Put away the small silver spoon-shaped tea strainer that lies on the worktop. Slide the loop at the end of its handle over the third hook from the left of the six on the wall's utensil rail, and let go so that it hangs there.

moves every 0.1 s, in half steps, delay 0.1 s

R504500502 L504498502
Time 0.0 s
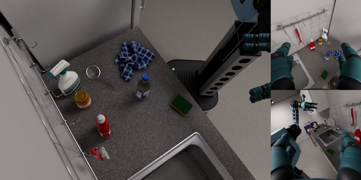C568 R547620426527507404411539478112t519434631i519566631m481566631r481434631e576671510 L572602306414550504507503600112t519566631i519434631m481434631r481566631e661639309

hold
hold
R502498503
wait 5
L501500502t500499500i500501500m500501500r500499500
L497500502503498501500t500488500i500512500m500512500r500488500
L488504500507496500500
L473508499517490496500t500489500i500511500m500511500r500489500
L456514495526486495500t500489500i500511500m500511500r500489500
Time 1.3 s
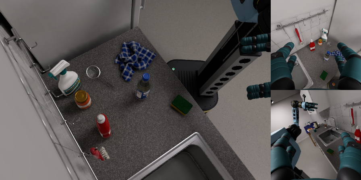C568 R547620426527507404411539478112t519434631i519566631m481566631r481434631e576671510 L570603306414550505505499600094t519554631i519445631m481445631r481555631e661638309

L436520494536480493500t500489498i500511500m500511500r500489500
L419530494544474490500t500489494i500511496m500511496r500489496
L406540495550468489500t500488486i500511490m500511490r500489490
L397548496553464486500t500484483i500514485m500514485r500486485
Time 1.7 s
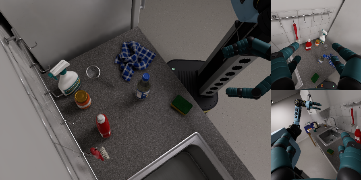C568 R547620426527507404411539478112t519434631i519566631m481566631r481434631e576671510 L558607305416554505491476597067t519541626i519457629m481457629r481543629e658632306

L393556501554462484500t500486486i500515484m500515484r500485484
L392564504554462481500t500489490i500513487m500513487r500487487e439458466
L393572508553460479500t500497496i500509490m500509490r500491490e426464465
L393578513552458480500t500498497i500503496m500503496r500497496
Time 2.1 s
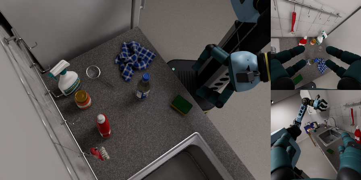C568 R547620426527507404411539478112t519434631i519566631m481566631r481434631e576671510 L540618304421561506468450581037t519526611i519473613m481473613r481527613e649624301

L395584519551458479500t500498498i500502497m500502497r500498497
L398590524548456478500t500499500i500501500m500501500r500499500
L403596528544456476500t500495498i500508496m500508496r500492496
L406600531541456475500t500499500i500502499m500502499r500498499
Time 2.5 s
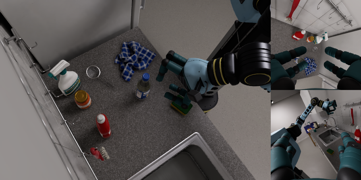C568 R547620426527507404411539478112t519434631i519566631m481566631r481434631e576671510 L522632307428569506444437554033t519524610i519475610m481475610r481525610e634621296

L411604535541456475500t500495497i500507497m500507497r500493497
L415606539538456475500t500502500i500498500m500498500r500502500
L422610542537456476500
L427612546534456475500
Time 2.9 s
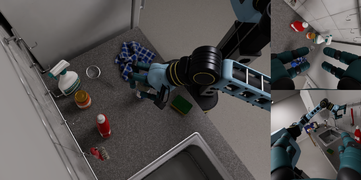C568 R547620426527507404411539478112t519434631i519566631m481566631r481434631e576671510 L508650312437578507425438523029t519523608i519478608m481478608r481522608e616624294

L433614547532456476500t500501501
L437614549530456476500
L442616553527456475500e403540528
L445618555525456476500
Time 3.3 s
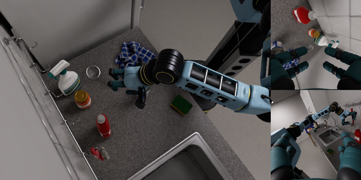C568 R547620426527507404411539478112t519434631i519566631m481566631r481434631e576671510 L497670319447585507415448492031t519524609i519476609m481477609r481524609e600631296

L449618557523456477500
L456620560522456478500
L460620562519456478500
L464620565519456478500
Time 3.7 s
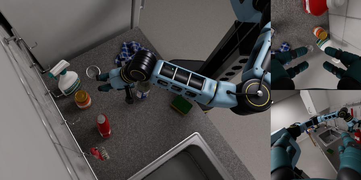C568 R547620426527507404411539478112t519434631i519566631m481566631r481434631e576671510 L488690328457590507414462465031t519524609i519476609m481476609r481524609e586638303

L468620567517456479500
L471620569518454481500
L475620571517454482500
L479618574515456483500
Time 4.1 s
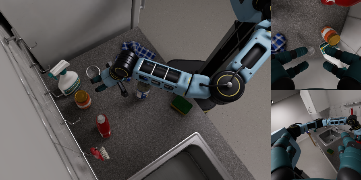C568 R547620426527507404411539478112t519434631i519566631m481566631r481434631e576671510 L483710339467594508423477441031t519524609i519476609m481476609r481524609e574646314

L484614573513456484500
L487606571512458485500
L491592566509464489500
L493576555509470492500
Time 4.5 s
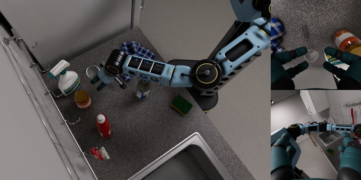C568 R547620426527507404411539478112t519434631i519566631m481566631r481434631e576671510 L480728350474596508437489423031t519524609i519476609m481476609r481524609e566654327

L498554540506478494500
L500536526503486498500
L503518515502492499500
hold
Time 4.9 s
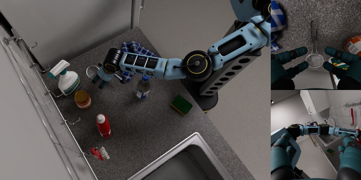C568 R547620427527507404411539478112t519434631i519566631m481566631r481434631e576671510 L479736356475597508445493417031t519524609i519476609m481476609r481524609e564658335

L502500503
hold
hold
hold
hold
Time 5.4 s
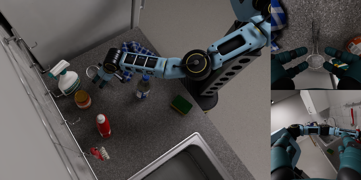C568 R547620426527507404411539477112t519434631i519566631m481566631r481434631e576671510 L479736356475597508446493416031t519524609i519476609m481476609r481524609e564658335

hold
L504496499
hold
L506496501
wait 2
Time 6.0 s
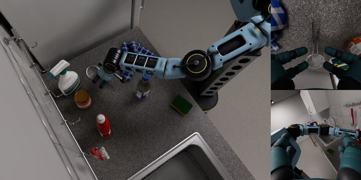C568 R547620426527507404411539477112t519434631i519566631m481566631r481434631e576671510 L479736356475597508446493416031t519524609i519476609m481476609r481524609e564658335

hold
L503502501
L503508501t500497499i500503499m500503499r500497499
L503520501t500500499i500500501m500500501r500500501
L502530499t500497498i500504498m500504498r500496498
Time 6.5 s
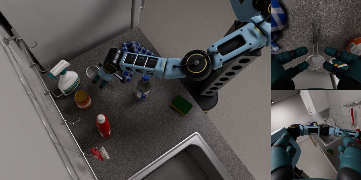C568 R547620426527507404411539478112t519434631i519566631m481566631r481434631e576671510 L479737356475597508446493416029t519523609i519478608m481478608r481522608e564658336

L502540499t500500501i500500501m500500501r500500501
L500544500t500500501
L501544502498500501500
L500540500t500495500i500505500m500505500r500495500
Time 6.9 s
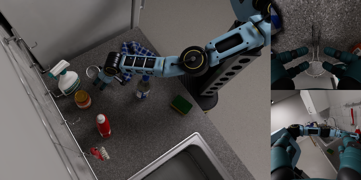C568 R547620426527507404411539478112t519434631i519566631m481566631r481434631e576671510 L479743356476597508446493416028t519522609i519478609m481478609r481522609e563660340

L502532499i500505500m500505500r500495500
L504522499t500495500i500505500m500505500r500495500
Lt500495500i500505500m500505500r500495500
Lt500495500i500505500m500505500r500495500
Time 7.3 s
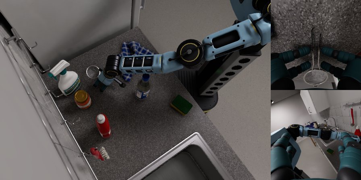C568 R547620427527507404411539478112t519434631i519566631m481566631r481434631e576671510 L478749356475597508446493416018t519517609i519483609m481483609r481517609e561662348

Lt500495500i500505500m500505500r500495500
L504498499t500501500i500500501m500503500r500497500
Lt500498498i500504497m500504497r500496497
Lt500495495i500509493m500508493r500492493
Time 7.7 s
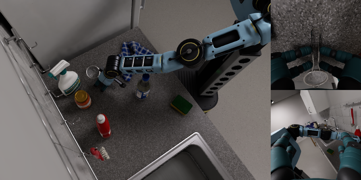C568 R547620427527507404411539477112t519434631i519566631m481566631r481434631e576671510 L479749356475597508446493416014t519515609i519485610m481486610r481514610e561662349

R502500499 Lt500492494i500512490m500511491r500488491
Li500511492
Lt500498499i500503498m500503498r500496497
Lt500501501i500496504m500497504r500501501
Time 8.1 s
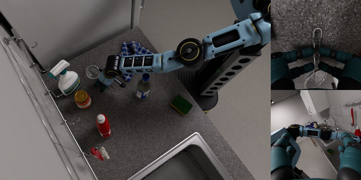C568 R547620426527507404411539477112t519434631i519566631m481566631r481434631e576671510 L478749356475597507446492416006t519513607i519490604m481491604r481512608e561662349

Lt500503501i500493504m500494504r500503501
Lt500505501i500492504m500492504r500506501
Lt500508501i500491502m500491502r500508501
Lt500508501i500494501m500493501r500508501
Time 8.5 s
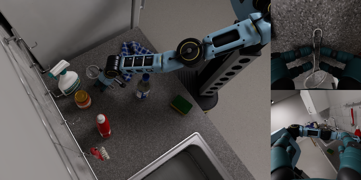C568 R547620426527507404411539477112t519434631i519566631m481566631r481434631e576671510 L478749356475597507446492416018t519517608i519483608m481483608r481517608e561662349

Lt500504501r500505501
Lr500502500
L506494501
L506492501
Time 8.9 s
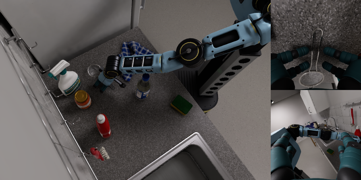C568 R547620426527507404411539477112t519434631i519566631m481566631r481434631e576671510 L478749356475597508446493416026t519521609i519479609m481479609r481521609e561662349

L506492501501500502500
hold
hold
L506496498
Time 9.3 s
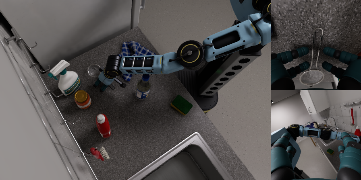C568 R547620426527507404411539478112t519434631i519566631m481566631r481434631e576671510 L479749356475596508446493416026t519521609i519479609m481479609r481521609e562662346

hold
hold
hold
Lt500495500i500505500m500505500r500495500
hold
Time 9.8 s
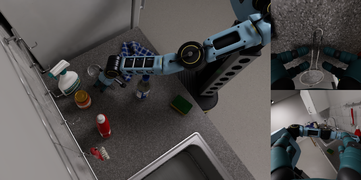C568 R547620426527507404411539477112t519434631i519566631m481566631r481434631e576671510 L479749356475596508446493416026t519521609i519479609m481479609r481521609e562662346

Lt500495500
Lt500495500i500505500m500505500r500495500
Lt500495500i500505500m500505500r500495500
Lt500495500i500505500m500502500
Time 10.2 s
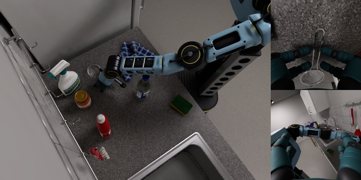C568 R547620426527507404411539477112t519434631i519566631m481566631r481434631e576671510 L479749356475596508446493416014t519515609i519485609m481484609r481516609e562662346

Lt500501500i500505500m500499500r500495500
Li500499500r500495500
Lm500498500
Lt500496498i500504497m500505497r500497497
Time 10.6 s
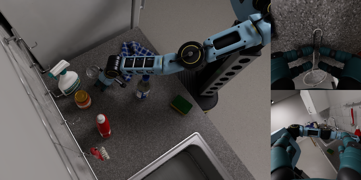C568 R547620426527507404411539477112t519434631i519566631m481566631r481434631e576671510 L479748356475596508446493416011t519514609i519487609m481485609r481511609e562662346

Lt500492496i500510494m500510494r500494495
Lt500490494i500513491m500514491r500491492
Lt500493496i500510494m500510494r500491493
Lr500490492
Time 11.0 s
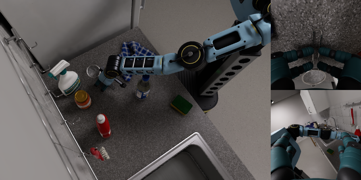C568 R547620426527507404411539477112t519434631i519566631m481566631r481434631e576671510 L479748356475596508446493416007t519512608i519489608m481488607r481511609e562662346

Lt500493495i500510493
Lr500489491
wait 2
Lt500496498i500505497m500505497r500494496
Lt500500501i500501500m500501500r500501500
Lt500502500i500498500m500498500r500502500
Lt500505500i500495500m500495500r500505500
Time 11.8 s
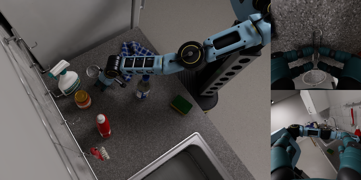C568 R547620426527507404411539477112t519434631i519566631m481566631r481434631e576671510 L479748356475596508446493416007t519512609i519489608m481488607r481511609e562662346

Lt500509500i500490501m500491501r500510500
Li500490501m500493501
Li500493501
Li500497500m500498501
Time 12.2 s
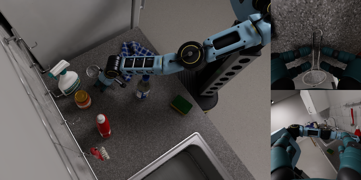C568 R547620426527507404411539477112t519434631i519566631m481566631r481434631e576671510 L479749356475596508446493416024t519520609i519480609m481481608r481519609e562662346

hold
hold
L503498501
hold
hold
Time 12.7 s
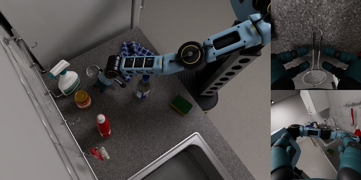C568 R547620426527507404411539478112t519434631i519566631m481566631r481434631e576671510 L479749356475596508446493416026t519521609i519479609m481479609r481521609e562662346

hold
hold
Lt500495500i500504500m500505500r500495500
hold
Li500504500m500505500
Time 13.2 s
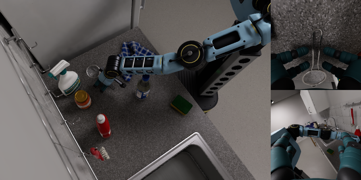C568 R547620426527507404411539477112t519434631i519566631m481566631r481434631e576671510 L479749356475596508446493416023t519519609i519480609m481481609r481519609e562662346

Lt500495500i500504500m500505500r500495500
Lt500495500i500504500m500505500r500495500
Li500504500m500505500r500495500
Lt500501500i500504500m500499500r500495500
